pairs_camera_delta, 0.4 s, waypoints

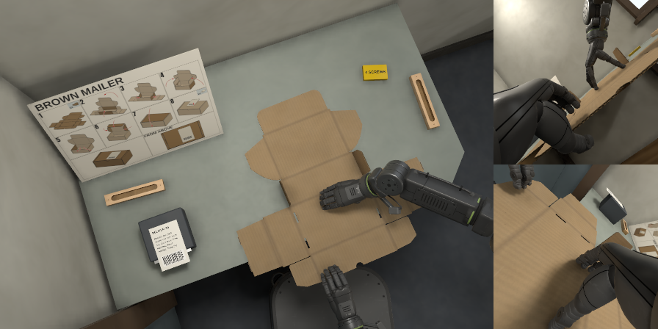R 262 103 1335, -4 19 98, -96 26 -9, 81, tips 13 -11 103, 18 89 104, 4 89 106, -11 90 102, -24 88 86. L 239 302 1304, -23 -53 82, 22 79 57, 43, tips 13 -12 104, 18 -67 105, 4 -67 105, -10 -68 102, -23 -70 92. Base. Camera 2092, 1 -19 -98

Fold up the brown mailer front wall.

R: position x=+1 y=+3 z=+9 rotation rx=-0.1 ry=+1.9 rz=-0.4 thumb thumb_x=+1 thumb_y=+1 thumb_z=+0 index index_x=+0 index_y=+0 index_z=+0 middle middle_x=-1 middle_y=+2 middle_z=+1 ring ring_x=+0 ring_y=+0 ring_z=+0 | L: position x=-12 y=-35 z=-32 rotation rx=-0.8 ry=+0.4 rz=+1.1 grip=+1 thumb thumb_x=+0 thumb_y=+0 thumb_z=+0 index index_x=+0 index_y=+0 index_z=+0 middle middle_x=+0 middle_y=-1 middle_z=+0 ring ring_x=+0 ring_y=+0 ring_z=+0 little little_x=+0 little_y=-1 little_z=+0 | base forward=+0 left=+0 turn_left=+0.0
